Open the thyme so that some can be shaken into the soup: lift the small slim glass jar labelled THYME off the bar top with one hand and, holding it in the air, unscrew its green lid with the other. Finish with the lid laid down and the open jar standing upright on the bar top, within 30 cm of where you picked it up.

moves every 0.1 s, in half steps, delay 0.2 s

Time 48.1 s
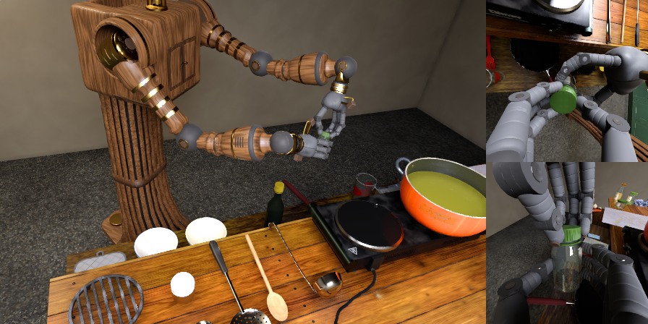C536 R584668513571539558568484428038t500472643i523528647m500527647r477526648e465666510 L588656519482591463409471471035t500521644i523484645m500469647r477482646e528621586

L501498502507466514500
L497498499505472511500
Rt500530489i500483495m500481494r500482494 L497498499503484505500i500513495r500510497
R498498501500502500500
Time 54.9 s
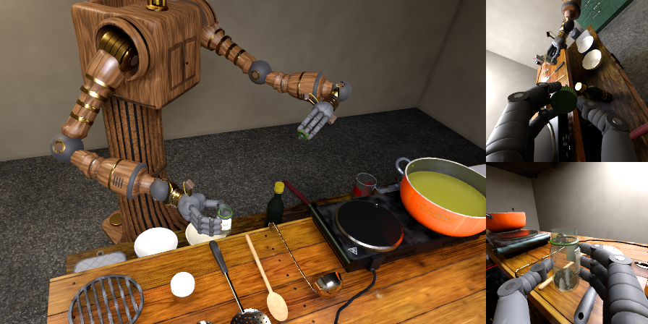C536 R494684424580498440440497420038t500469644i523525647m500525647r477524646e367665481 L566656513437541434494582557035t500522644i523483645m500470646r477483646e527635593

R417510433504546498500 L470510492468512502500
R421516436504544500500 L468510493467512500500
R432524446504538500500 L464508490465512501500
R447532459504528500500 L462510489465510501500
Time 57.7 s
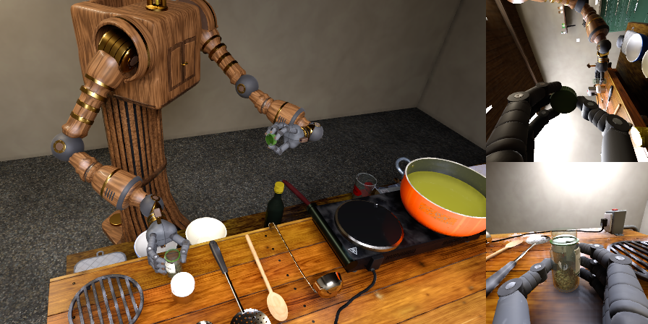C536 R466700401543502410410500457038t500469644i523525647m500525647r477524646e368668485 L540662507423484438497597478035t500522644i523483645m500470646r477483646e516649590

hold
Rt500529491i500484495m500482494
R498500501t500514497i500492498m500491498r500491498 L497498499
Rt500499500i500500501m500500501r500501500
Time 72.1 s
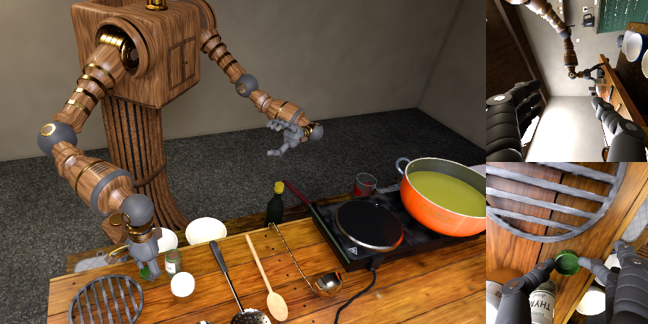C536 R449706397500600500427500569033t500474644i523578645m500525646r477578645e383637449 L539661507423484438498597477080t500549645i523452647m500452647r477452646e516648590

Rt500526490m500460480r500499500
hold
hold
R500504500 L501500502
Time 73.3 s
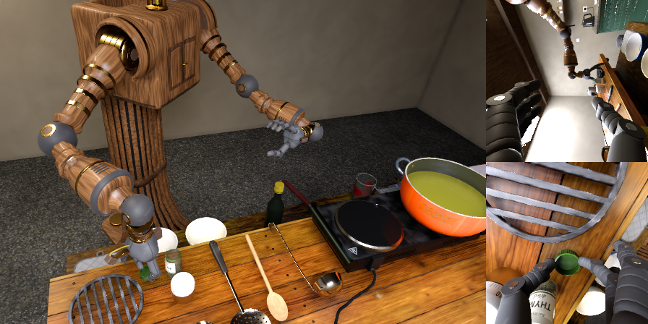C536 R449706397500600500427500569033t500474644i523578645m500525646r477577645e383637449 L540662507423484438498597477080t500549645i523452647m500452647r477452646e516649590

R497500499
hold
Rt500519494m500470488
Rt500506499m500491498
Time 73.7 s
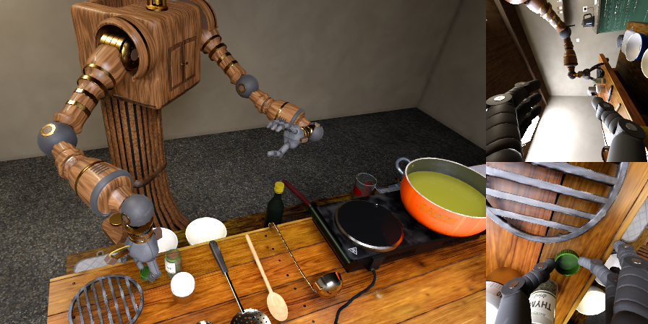C536 R449706396500600500427500569033t500474644i523578645m500525646r477577645e383637449 L540662507423484438498597477080t500549645i523452647m500452647r477452646e516649590

Rt500499500m500501500
Rt500498500m500502500
R498502501t500497500m500502500
Rt500496500i500502499m500503500r500502499
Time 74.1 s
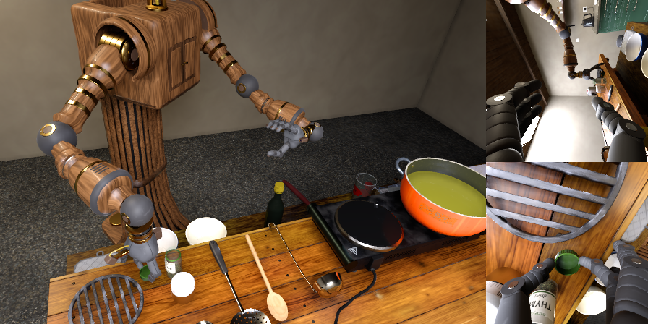C536 R449705396500600500427500569037t500472645i523578645m500527646r477577645e383637449 L540662507423484438498597477080t500549645i523452647m500452647r477452646e516649590

Rt500493500i500513493m500506500r500513493
R498496501i500514492r500517491
Ri500514492r500514492 L498498501
Ri500513491r500513491 L502500499
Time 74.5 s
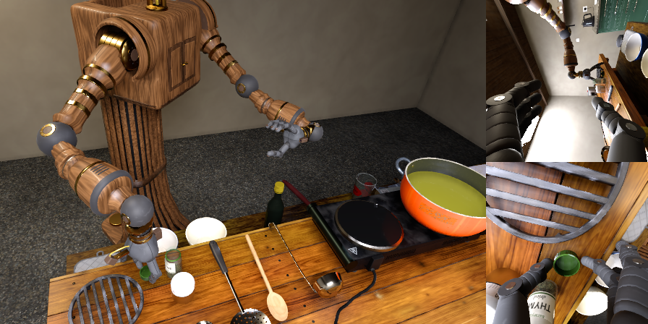C536 R449706397500600500427500569046t500467645i523585642m500531646r477584642e382637449 L539662507423484438498597477080t500549645i523452647m500452647r477452646e516649590

Rt500495500i500511492m500505500r500509493
R500496500t500491500m500509500r500507494
R499488503r500504497
R499472503t500494500
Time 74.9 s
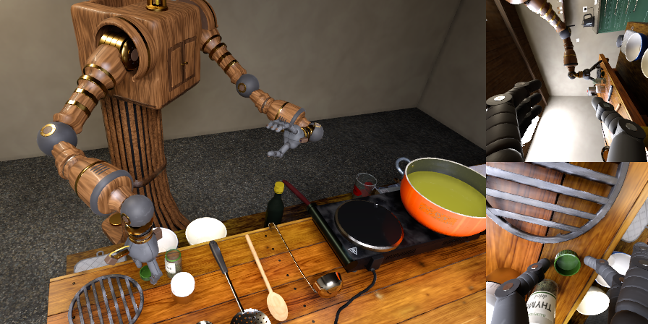C536 R450706396500600500428500569058t500462645i523601631m500537646r477600631e383636449 L540662507423484438498597477080t500549645i523452647m500452647r477452646e516648590

R501456502i500501499r500501499
R500444500
R500434500
R498430501i500502498r500504497
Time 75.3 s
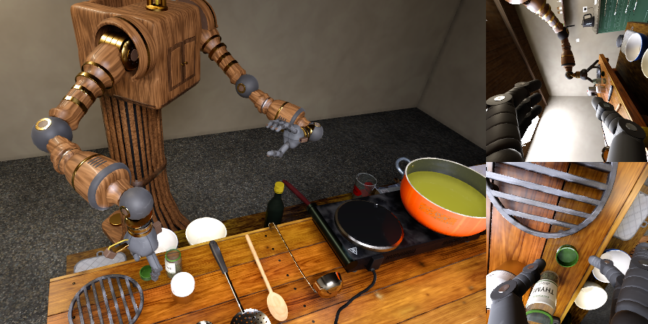C536 R450697396500600500428500569068t500456645i523601631m500542646r477601631e381629446 L539662507423484438498597477080t500549645i523452647m500452647r477452646e516649590

R498434501r500504496
R498450501
R499468503r500501499 L498498501
R499484503
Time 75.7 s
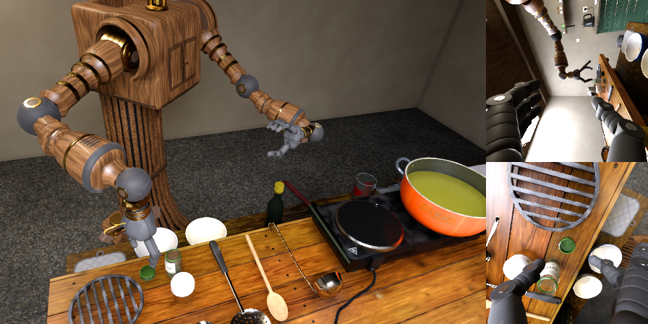C536 R449683396500600500428500569068t500456645i523601631m500542646r477602629e378612443 L539662507423484438498597477080t500549645i523452647m500452647r477452646e516649590

R503496501
hold
R502500499
hold
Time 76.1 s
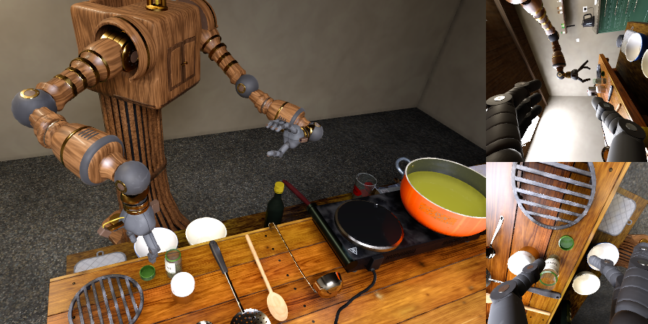C536 R450681397500600500428500569068t500456645i523601631m500542646r477603629e378610443 L540662507423484438498597477080t500549645i523452647m500452647r477452646e516649590

hold
hold
hold
hold
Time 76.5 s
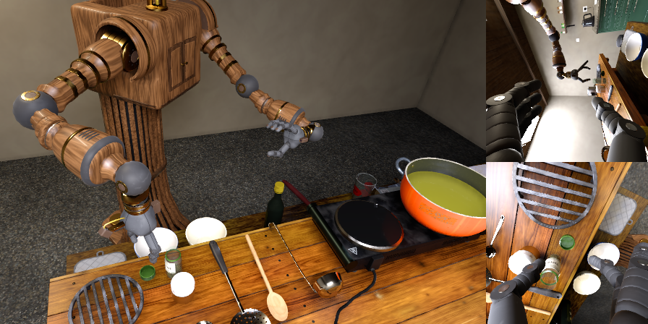C536 R450681397500600500427500569068t500456645i523601631m500542646r477603629e378611443 L540662507423484438498597477080t500549645i523452647m500452647r477452646e516649590

hold
hold
hold
hold
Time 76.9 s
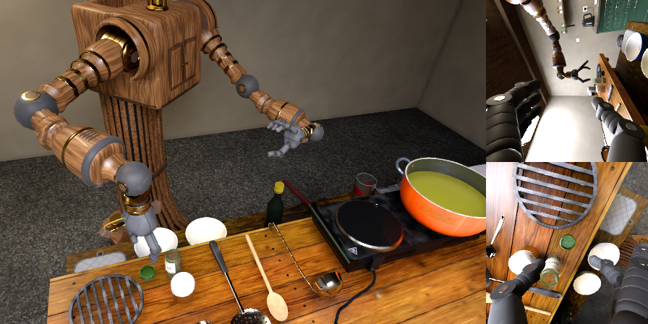C536 R450682396500600500427500569068t500456645i523601631m500542646r477603629e379611443 L540662507423484438498597477080t500549645i523452647m500452647r477452646e516649590

R496498500 L496498502
R495500498 L498500496
hold
hold
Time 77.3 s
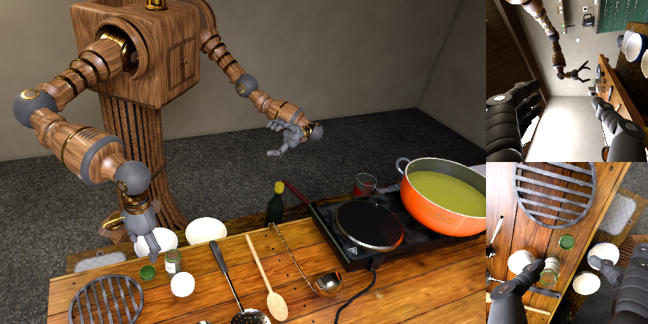C536 R449681397500600500428500569068t500456645i523601631m500542646r477603629e378608442 L539662507423484438498597477080t500549645i523452647m500452647r477452646e516648590

hold
L499498503
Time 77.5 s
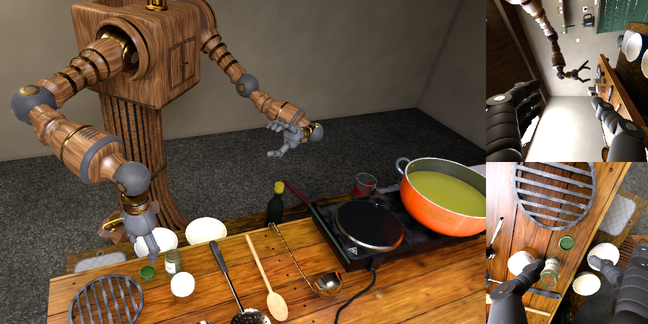C536 R449682396500600500428500569068t500456645i523601631m500542646r477603629e378607442 L540662507423484438498597477080t500549645i523452647m500452647r477452646e516648590

hold
hold
R501498502 L499498503
R503500501500500500500
R504500500
L501500502
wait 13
R495498503 L496498500
hold
R497498499
hold
hold
hold
hold
hold
R501500502
hold
hold
hold
hold
R498498501 L498498501
hold
R500498500
R504500500
L501500502
hold
hold
hold
hold
L499500498
hold
hold
hold
hold
hold
hold
L501500497
hold
hold
hold
hold
hold
hold
R501498502 L499498503
L499498503500500500500
L502500504
hold
hold
hold
R498500501
hold
R498498501
R498498501
L500500500
hold
hold
hold
hold
hold
R498498501 L498498501
hold
R499500498 L501500497
hold
R498500501
hold
hold
R501498502
L501500502
hold
hold
R498500501
hold
R501498502
R504498500 L503500501
hold
hold
hold
hold
hold
hold
hold
hold
hold
hold
R494498501 L496498502
R494498501 L496498500
hold
L501500497
hold
hold
hold
R498498501
hold
L499500503
R501500502 L501500502
R503500501 L503500501
L503500501
R503500501
hold
L498498501
R496498500 L497498499
hold
hold
R501500502
hold
hold
hold
L501500502
hold
L499498503
hold
L497498499
hold
hold
L502500499
hold
hold
R501498502
hold
hold
hold
hold
R498498501
done
